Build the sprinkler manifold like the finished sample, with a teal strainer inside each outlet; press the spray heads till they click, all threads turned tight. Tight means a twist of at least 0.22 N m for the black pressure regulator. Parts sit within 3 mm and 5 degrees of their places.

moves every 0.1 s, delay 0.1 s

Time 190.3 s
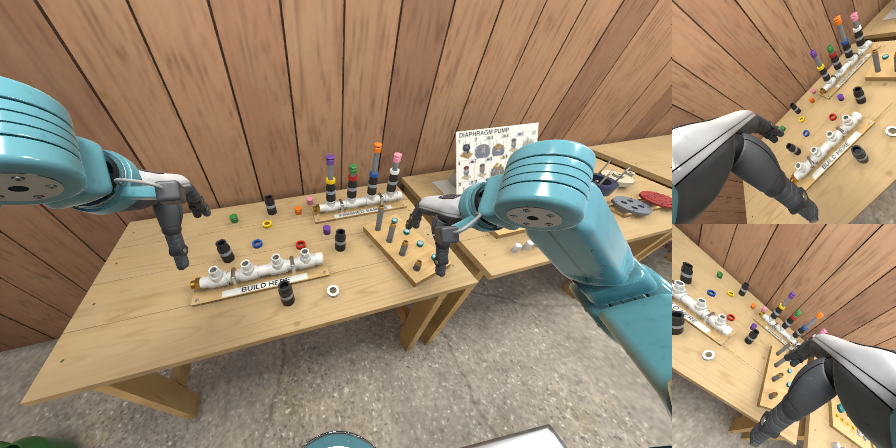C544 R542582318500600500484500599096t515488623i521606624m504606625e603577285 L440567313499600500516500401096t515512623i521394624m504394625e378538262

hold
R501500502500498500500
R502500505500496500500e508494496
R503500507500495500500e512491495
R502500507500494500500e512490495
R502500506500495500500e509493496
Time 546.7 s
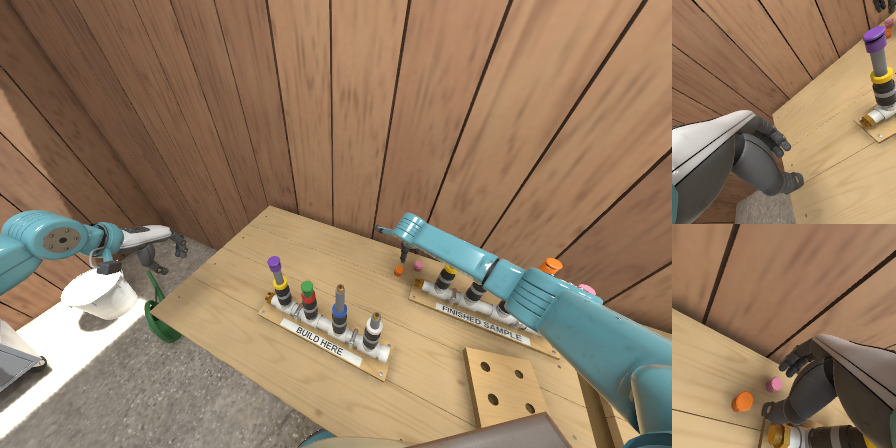C544 R564650369500600499570501571052t515513624i521580625m504581625e585587291 L399613334499600501468500405036t515479625i521428626m504427626e370563242

R534523512501508499500
R521520508
R509515504500502500500
R502508501
hold
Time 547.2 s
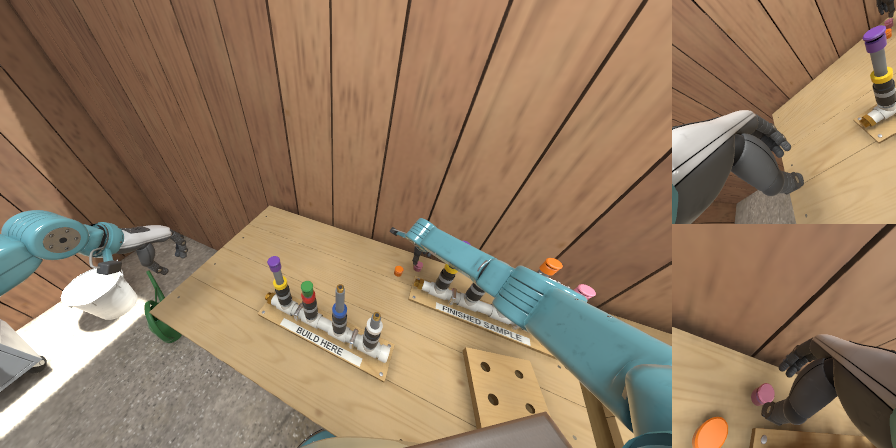C544 R577660374500600499577501564052t515513624i521580625m504581625e581588292 L399613334499600501468500405036t515479625i521428626m504427626e370563242

R500500500
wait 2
R500504500t500506500i500495500m500496500
R500510499501500500500
R500517499i500495500m500496500
R499519499t500504500i500495500m500496500
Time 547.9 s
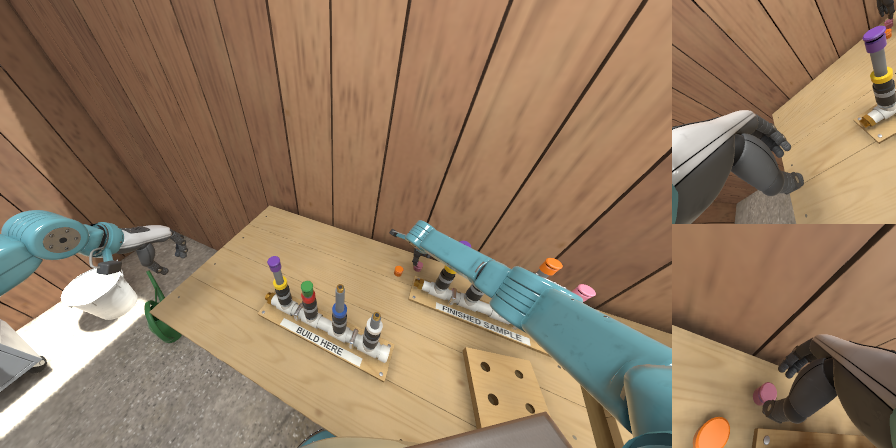C544 R577663374500600500577500564045t515517624i521577625m504578625e580589292 L399613334499600501468500405036t515479625i521428626m504427626e370563242

R500516499t500503500i500495500m500496500
R500511499t500503500i500495500m500496500
Rt500504500i500495500m500496500
R500502500i500495500m500496500
Rt500504500i500495500m500496500
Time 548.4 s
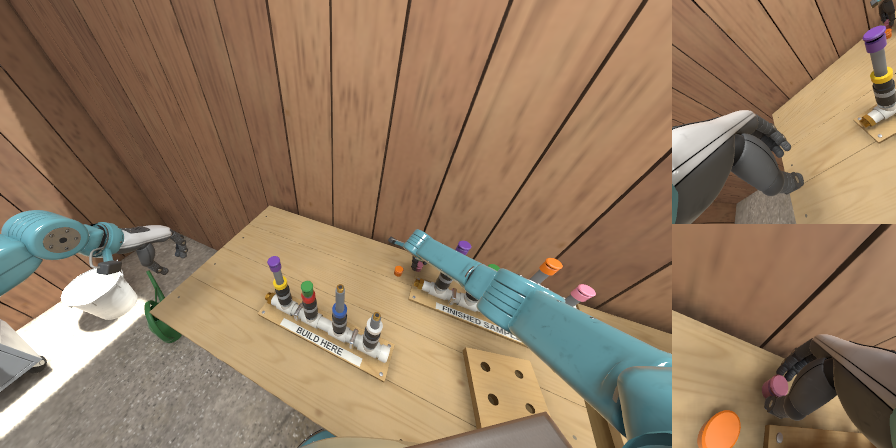C544 R577670373500600500577500564033t515522624i521569625m504572625e575590293 L399613334499600501468500405036t515479625i521428626m504427626e370563242

Rt500504500i500495500m500496500
Rt500501500i500497500m500496500
Rt500499500i500500499m500496501
Rm500496501
Rm500495500
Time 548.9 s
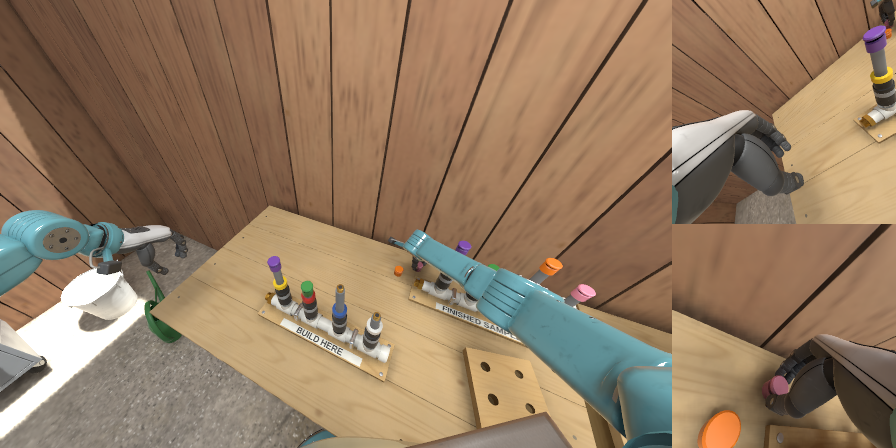C544 R577670373500600500577500564026t515524625i521565626m505566625e575590293 L399613334499600501468500405036t515479625i521428626m504427626e370563242

Ri500501501m500494500
Rt500504499m500499499
R500499500t501510498i500497499m500499498
R499493500500498500500t501514497i500493498m500498498
R499485499500495500500t500511498m500495498
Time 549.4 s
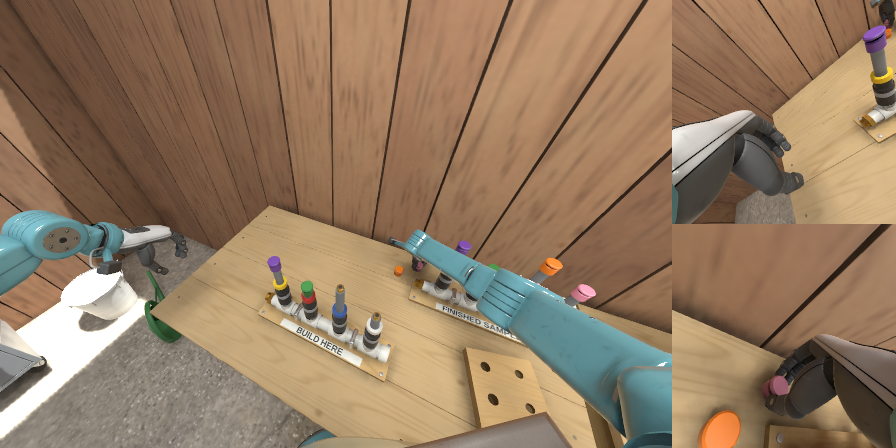C544 R577670373500600500577500564024t515525624i521566625m504563625e575590293 L399613334499600501468500405036t515479625i521428626m504427626e370563242

R496473495500488500500e537494490
R491462488500481500500m500494498e549489485
R485458479500473500500t500510498e552485480
R480460472500467500500t500512497i499493498m500494498e550481478
R477466469499464500500t500513497
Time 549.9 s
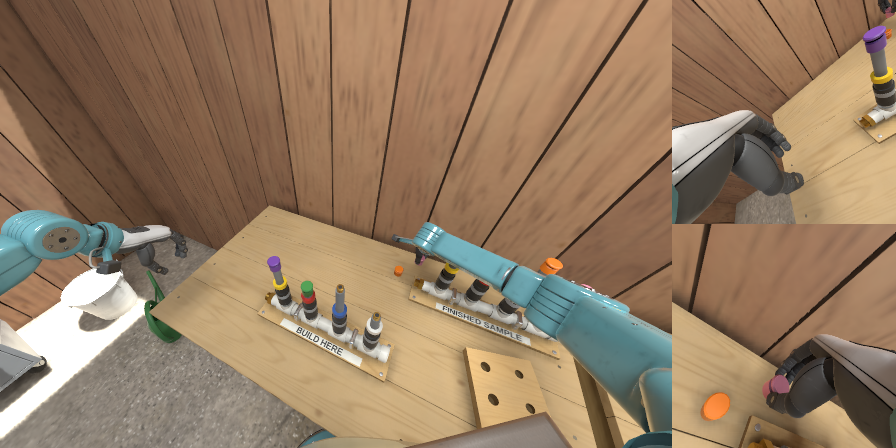C544 R573654369501600501557499582022t515527624i521565625m504563625e594586286 L399613334499600501468500405036t515479625i521428626m504427626e370563242

R476472468499463500500t501514497i500492498m500493498
R476476468499462501500
R476478468499462501500
R476480469499463500500
R477481470499463500500
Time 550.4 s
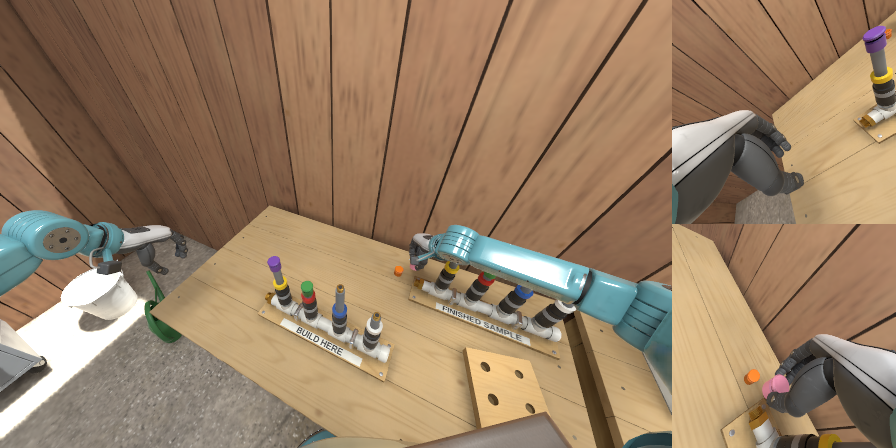C544 R560639352500600501493499600021t515527624i521564625m504562626e613575276 L399613334499600501468500405036t515479625i521428626m504427626e370563242

R477481471499463501500
R477480472500463501500
R477480471500463501500
R477481471499462500500
R477480470499462500500
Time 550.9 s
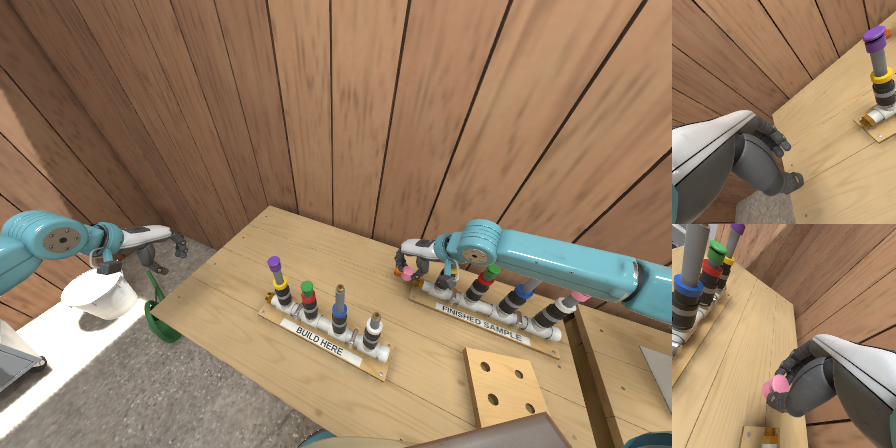C544 R548629336500600501432500573021t515527624i521564625m504562626e619566274 L399613334499600501468500405036t515479625i521428626m504427626e370563242

R476479470500463501500
R475478468500463501500
R473478466499463500500e491498515
R471476464499464500500e486498520
R470476463499465500500e483502521
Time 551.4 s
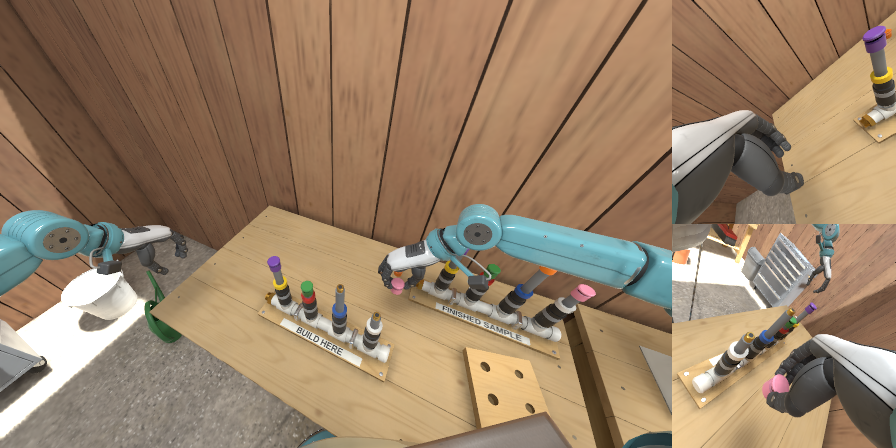C544 R535618319500600501401500514021t515527624i521564625m504562626e618563278 L399613334499600501468500405036t515479625i521428626m504427626e370563242

R473480465500471500500
R477487471500479500500
R485498482499488500500t500511497i499494498m501494498
R493507491499494500500t499509498i499495499m501495498
R498507497
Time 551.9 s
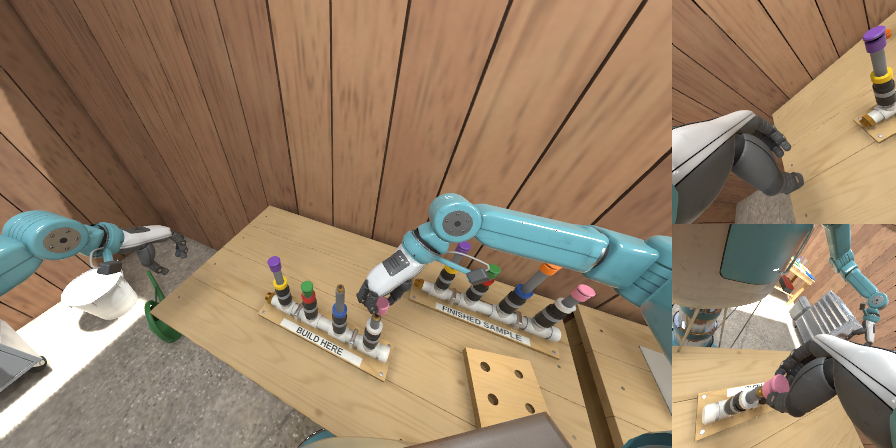C544 R522610303501600501405501469021t515527624i521564625m504562626e610565287 L399613334499600501468500405036t515479625i521428626m504427626e370563242

hold
hold
hold
hold
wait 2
R500505501500500502500
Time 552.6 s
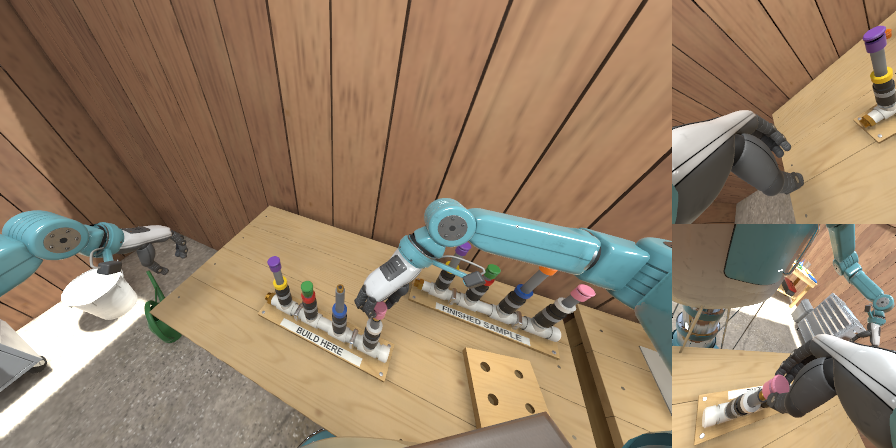C544 R522612302500600500406501467021t514527624i521564625m504563626e609566287 L399613334499600501468500405036t515479625i521428626m504427626e370563242

R501509502501500503500
R501508502
R500504501
R500504500
R500505500
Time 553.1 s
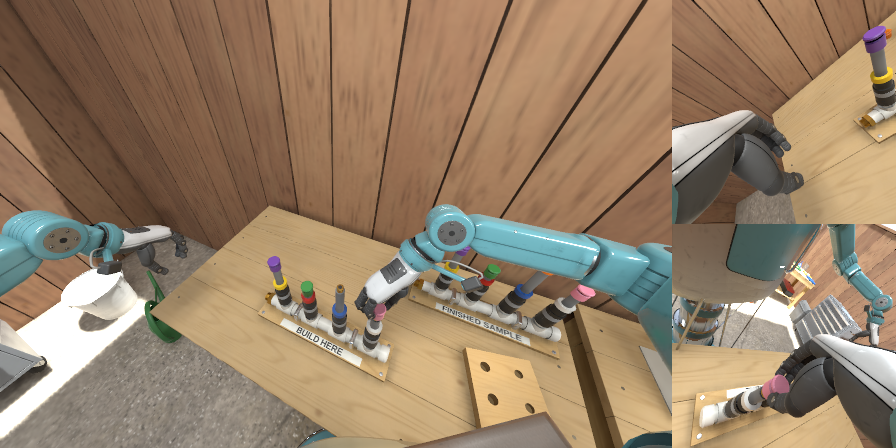C544 R522615303498600501406498467021t514527624i521564625m504563626e610567286 L399613334499600501468500405036t515479625i521428626m504427626e370563242

R500505500
R500504500
hold
R500501500t501509498
hold
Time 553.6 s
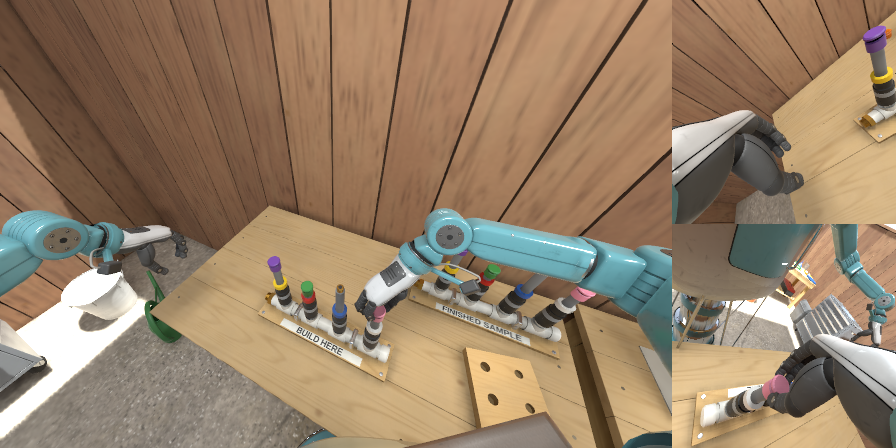C544 R522617303498600501406498467021t514527624i521564625m504563626e610568285 L399613334499600501468500405036t515479625i521428626m504427626e370563242

hold
hold
hold
R500500500500501500500t500505499i500498499m500497499
R500500500500502500500t499500500i500499500m500499500
R500500500500502500500t500499500i500501500m500501500
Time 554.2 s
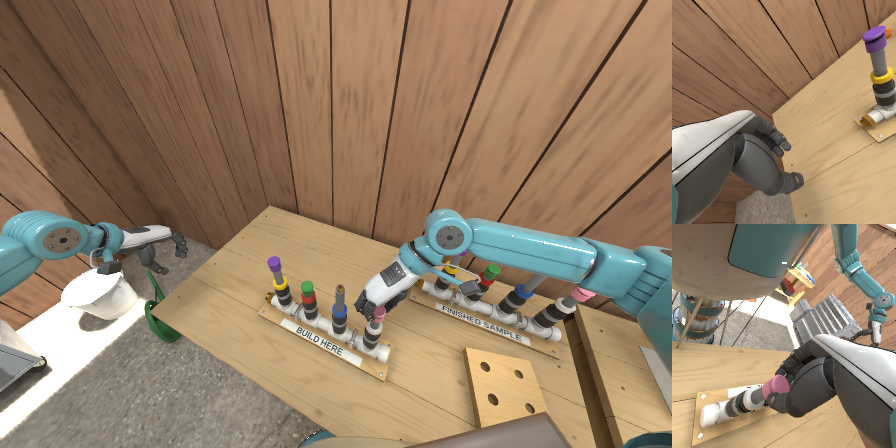C544 R522617303498600501405498468022t515526624i521565625m504563626e610568285 L399613334499600501468500405036t515479625i521428626m504427626e370563242

R500500500500502500500t500499500i500502500m500502500
R500500500500503500500t500498500i500503500m500503500
R501500500500503500500t500497500i500503500m500503500
R501500500500502500500t500492500i500508500m500511500
R501499501500502500500i500508500m500510499
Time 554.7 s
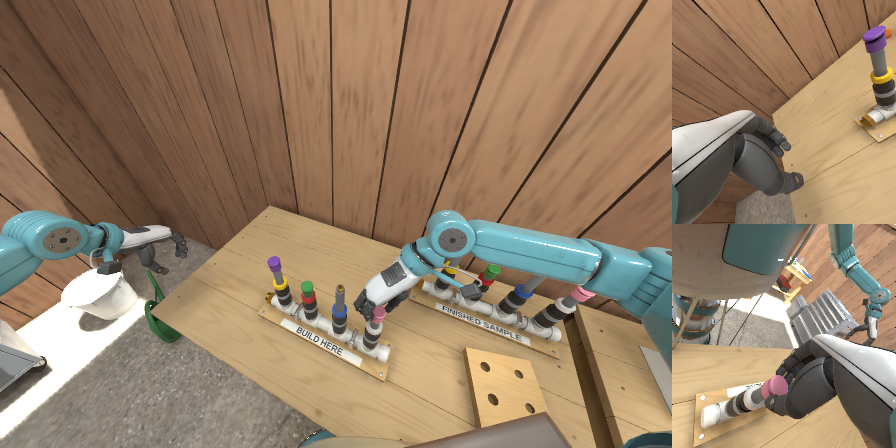C544 R522617303498600501404498472030t514523625i521568625m504567626e611568285 L399613334499600501468500405036t515479625i521428626m504427626e370563242

R501495501t501496500
R501490500
R500488499499500499500m500501500
R499489498499500498500
R499493499
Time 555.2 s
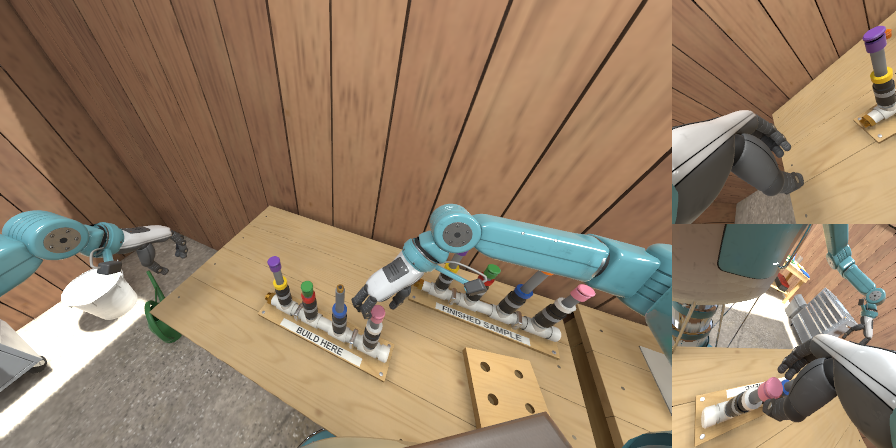C544 R522613303499600501404499474043t515517625i521576625m504576625e611566285 L399613334499600501468500405036t515479625i521428626m504427626e370563242

hold
R500499500
hold
Rt500504500i500497500m500498500
R499501500t500506500i500495500m500495500
Ri500495500
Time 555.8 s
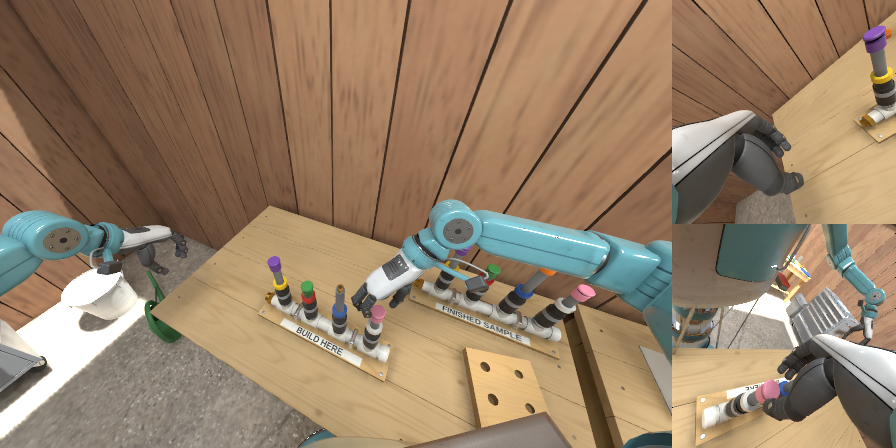C544 R522612303500600501404500474040t515519625i521574625m504575625e611565285 L399613334499600501468500405036t515479625i521428626m504427626e370563242

R500502500t500505500i500495500m500495500
Rt500505500i500495500m500495500
Ri500495500m500495500
R500501500t500505500i500495500m500495500
R500502500t500505500i500495500m500495500
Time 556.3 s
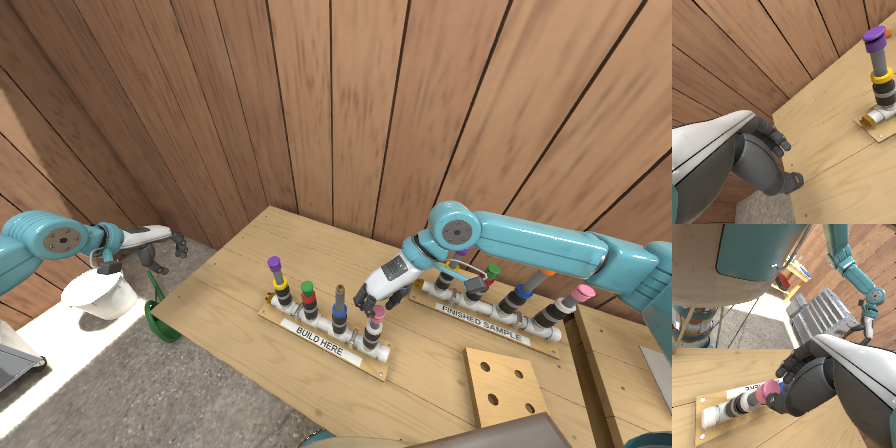C544 R522612303500600501404500474025t516527625i521566625m504567625e611566285 L399613334499600501468500405036t515479625i521428626m504427626e370563242

Rt500505500i500495500m500495500
R500501500t500505500i500494500m500495500
R500501500t499505500i500494500m500495500
R500501500t499505500m500495500
R500501500t500505499i500496499m500498500
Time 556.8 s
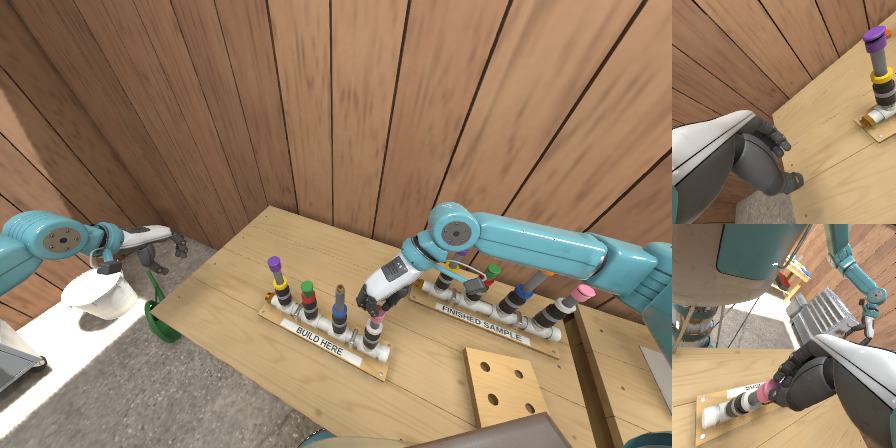C544 R522613303500600501404500474009t515534625i521558626m504559625e611566285 L399613334499600501468500405036t515479625i521428626m504427626e370563242

R500502500t502517494i499488496m500494498
R500503500t500504498i500497499m500499499
R500505500t501510496i500494497m500496498
R500507500t500496502i500503501m500501501
R500510500t500499501i500501501m500501501
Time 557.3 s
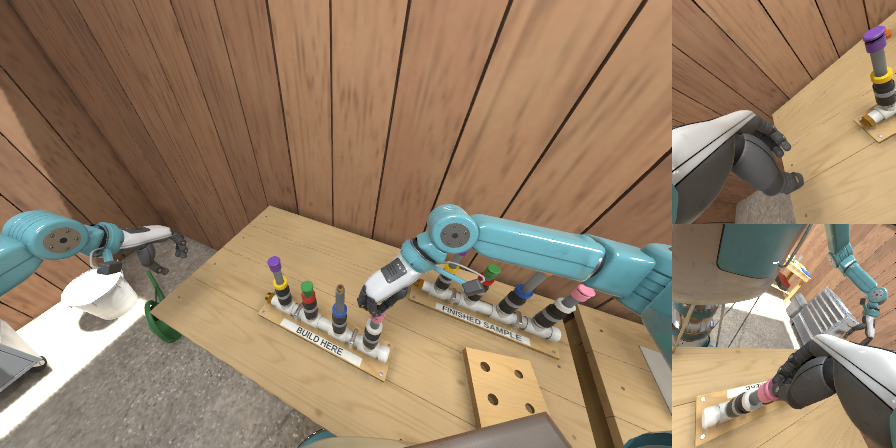C544 R522614303499600501404500474000t515542622i521552624m504554624e611567285 L399613334499600501468500405036t515479625i521428626m504427626e370563242

R501513500t501506498i499495499m500499500
R501516500499500499500t502513495i499492497m500496499
R502517500t501510496i500494497m500497499
R502517501t501507498i500496498m500499500
R502518501t501504499i500498499m500501500
